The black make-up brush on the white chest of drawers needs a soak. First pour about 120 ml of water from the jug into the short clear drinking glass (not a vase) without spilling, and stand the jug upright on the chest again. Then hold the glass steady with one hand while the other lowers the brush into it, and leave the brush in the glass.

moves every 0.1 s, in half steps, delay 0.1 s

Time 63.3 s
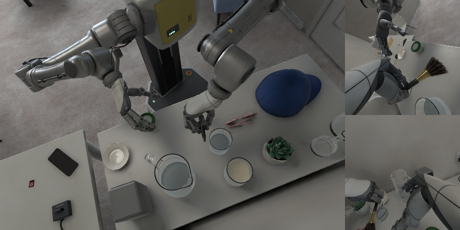C564 R468646323582556488486500401098t509494634i524608635m506608635r489609631e348641365 L503650308513589457599493514008t516464634i526440635m506440635r489454560e565599407

R570542490500504494500 L517450493466488496500t501486495
R570544475499504496500 L517454491466490496500t501486495
R569544465499504496500e582362437 L517460491464490495500t501486495
R565542459499504496500 L519468491464488495500t501486496
R558538461499506498500e641304462 L514476494468490496500t501486496
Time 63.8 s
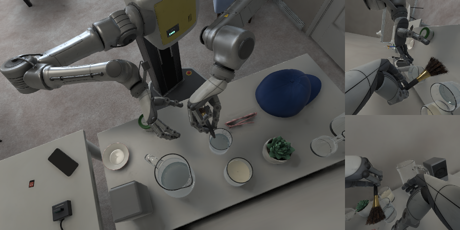C564 R487658316585552486484500401098t509494634i524608635m506608635r489609631e366611349 L508639304522572434596495526008t516464634i526440635m506440635r489454560e568586416

R554534466499506498500 L512482495472492496500t500486496e519512506
R551532476 L509488497476494497500t500486496e528536496
R536522479 L507490496482494499500t500486496e528542492
R518512489 L503492497t500486495e519534493
R505502497 Lt500486495e508520494
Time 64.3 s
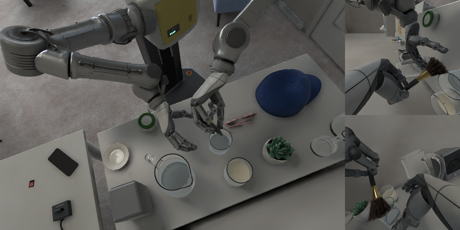C564 R497665309585550484482500402098t509494634i524608635m506608635r489609631e391589343 L511635302528559424595498532008t516464634i526440635m506440635r489454560e574592417

L499496504498500499500t500486495e501508496
Lt500486496e501504498
R501498502 L503498505498500499500t500486496
Lt500486496
Lt500486496
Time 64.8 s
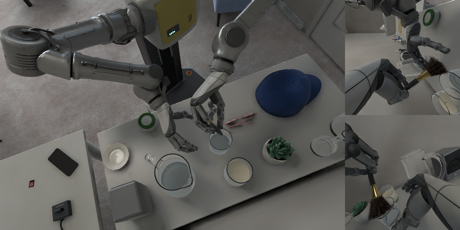C564 R497665309585551484481500402098t509494634i524608635m506608635r489609631e392589343 L511635302528558423595498533008t516464634i526440635m506440635r489454560e575593417

R501500502 L499498502t500486496
R506504502 L499498502t500486495
R517512499 L504498499t500486495
R528522498 L509500497498498501500t500486495
R537532495 L512500495496498501500t500486496
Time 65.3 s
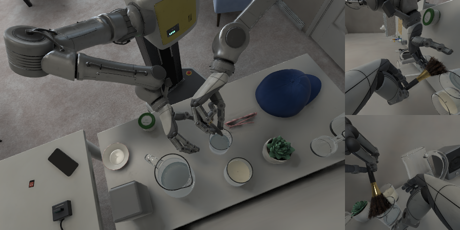C564 R500668309585550484481500402098t509494634i524608635m506608635r489609631e399588341 L511635301528557423594498533008t516464634i526440635m506440635r489454560e575594416

R545538495 L514502494496498501500t500486496
R547538496 L514500494t500486496
R544532494 L512500493496498501500t500486496
R541524496 L512500493t500486496
R539518497 L512502493496498501500t500486495
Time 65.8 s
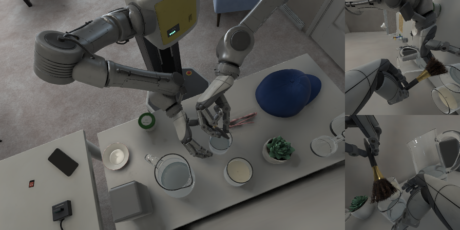C564 R512677307585550484481500402098t509494634i524608635m506608635r489609631e418589335 L515636299529555422594499534008t516464634i526440635m506440635r489454560e577598416

R532514497e538520486 L515498492494498498500t500486495
R526510497e521524486 L513500491t500486495
R518506497t501504500i500496500m500496500r500497500e512520489 L513500491496500501500t500486496
R511502499t501506500i500494500m500494500r500495500e509514492 L512500493496498501500t500486496
R508500502r500495500 L514500494496498501500t500486496
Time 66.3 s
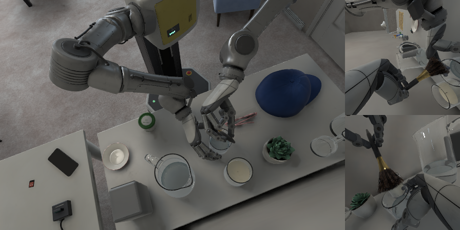C564 R518680305585551484481500402091t510498634i524604635m506605635r489606631e423593332 L519637296530552420593501536008t516464634i526440635m506440635r489454560e579602415

R503498503t501505500i501495500m500494500r500495500 L514498494496498501500t500486496
Rt501506500i501495500m500495500r500495500 L515500492496498501500t500486496
Rt501506500i500495500m500495500r500495500 L515502492496498501500t500486495
Rt501506500i500494500m500495500r500495500 L512500493496498499500t499485495
Rt501506500i500494500m500495500r500495500 L510500495496498499500t499486495
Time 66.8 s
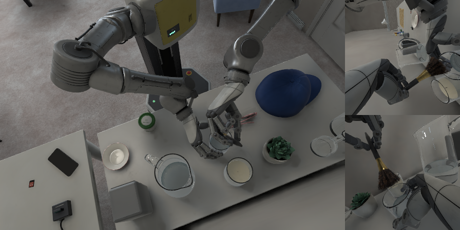C564 R518680305585551484481500402075t511506634i525596635m506597635r489598631e424594332 L522637293531550419593502537008t516464634i526440635m506440635r489454560e580605414

Rt501506500i500494500m500495500r500495500 L507500496t499486496
Rt500503500i500499500m500500501r500494500 L507500498498500501500t499486496
Rt500508500i499496500m500499500r500495500 Lt499486496
Rt501514500i499493500m500497500 Lt499485495
Rt501516499i499492500m500495499 Lt499485495
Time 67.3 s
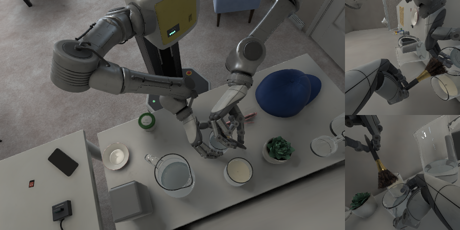C564 R518680305585551484481500402071t512508634i525594635m506596635r489592631e424594332 L524637292532548418593503538008t516464634i526440635m506440635r489454560e580607414

Rt501517499i500491500m500495499 Lt499486495
Rt501516499 Lt499486495m500505497
Rt501516500i500490500m500495500 L499500504t499486495
Rt500516499r500497500 L499506504t499486496
Rt500516499 L501518504t499486496m500505498
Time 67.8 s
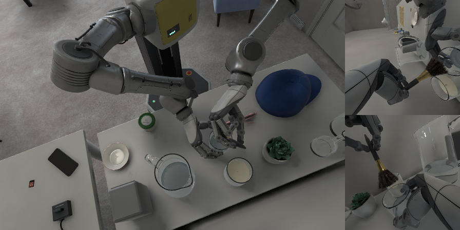C564 R518680305585551484481500402070t512508634i525594635m506595635r489592631e424594332 L524638292532548418593503538008t516464634i526440635m507440635r489454560e580608414

Rt500516499i499491500 L500530506t499486496
Rt500516499 L500542508t499486496
Rt500516499 L497550510t499486496
Rt500516499 L497554510t499486496
Rt500516499 L497550510t499486496i499507498
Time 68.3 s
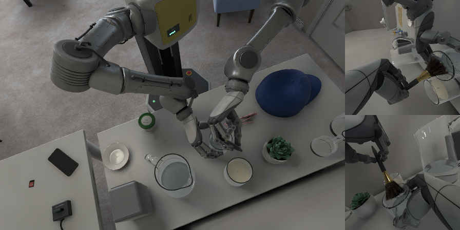C564 R518680305585551484481500402070t512508634i525594635m506595635r489592631e424594332 L523649293532549419593503538008t516464634i526440635m507439635r489454560e583619413

Rt500516499 L497546510t499486496
Rt500516499 L496544511t499486495
Rt500516499 L496540511t499486495i498508497
Rt500516499 L497532510t499486495
Rt500516499 L500526506t499486495
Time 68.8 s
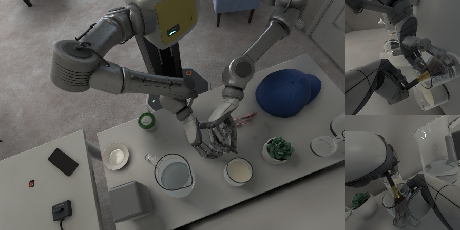C564 R518680305585551484481500402070t512508634i525594635m506595635r489592631e424594332 L522660294532548418593503538008t516464634i526440636m507439635r489454560e584630413

Rt500516499 L500518506t499486495
Rt500516499 L501514504t499486495e500506500
Rt500516499 Lt499486495e495504496
Rt501516499r500498500 L501502502t499486496
Rt501516499 Lt499486496
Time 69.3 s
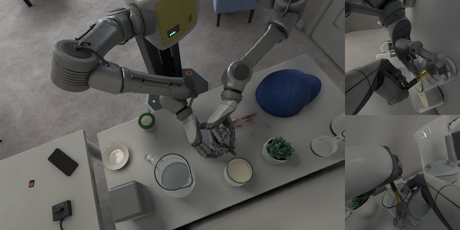C564 R518680305585551484481500402070t512508634i525594635m506595635r489592631e423594332 L522663295532548418593503538008t516464634i526440636m507439635r489454560e585632413

Rt501516499 Lt499486496
Rt501516499 L502500501t499486495
Rt501516499 Lt499486495
Rt501516499 L499498502t499486495
Rt501516499 Lt499486496
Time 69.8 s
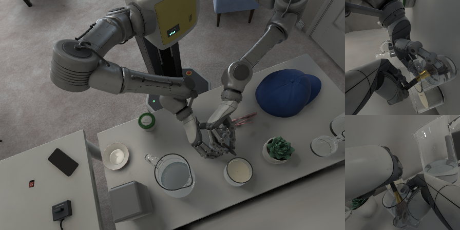C564 R518680305585551484481500402070t512509634i525594635m506595635r489592631e424594332 L522663295532549418593503538008t516464633i526440636m507439635r489454560e585633413

Rt501516499 L501498502t499486496
Rt501516499 Lt499486496
Rt501516499 L501498502t499491497i499505498m500504498
Rt501516499 Lt500498500i500501500m500501500
Rt501516499 Lt500501500i500499500m500499500
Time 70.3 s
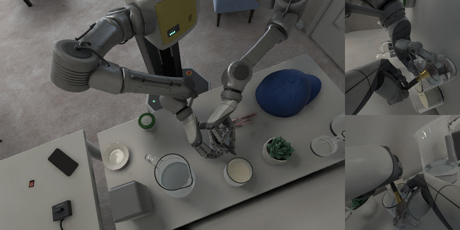C564 R518680305585551484481500402070t512509634i525594635m506595635r489592631e424594332 L522663295532549418593503538009t516464634i526440636m507439635r489454560e585632413

Rt501516499
Rt501516499 Lt500501500i500499500m500499500
Rt501516499 Li500499500m500499500
Rt501516499 Lt499504500i500496500m500496500
Rt501516499 Lt499508500i500490500m500490500r500502504
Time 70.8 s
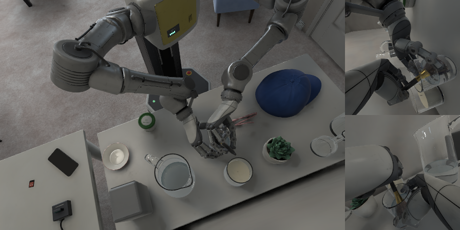C564 R518680305585551484481500402070t512509634i525594635m506595635r489592631e424594332 L522663295532548418593503538013t516467634i526437636m507437635r489454560e585633413

Rt501516499 Lt499507500m500491500r500503507
Rt501516499 Lt499503500r500502508
Rt501516499 Lt500499500r500501506
Rt501516499 Lr500500504
Rt501516499 Lt500500501i500498500m500498500r500500503
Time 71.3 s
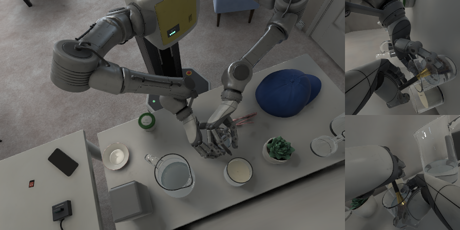C564 R518680305585551484481500402070t512509634i525594635m506595635r489592631e424594332 L522663295532548418593503538028t515472634i526428636m507428636r489457569e585633413

Rt501516499 L498494508t499504500i500495500m500495500
Rt501516499 L496490513t499508500i500491500m500492500
Rt501516499 L493480523t499509500i500490500m500490500
Rt501515499r500498500 L492470533t499507500
Rt500506501i500498501m500501500r500504501 L489456543
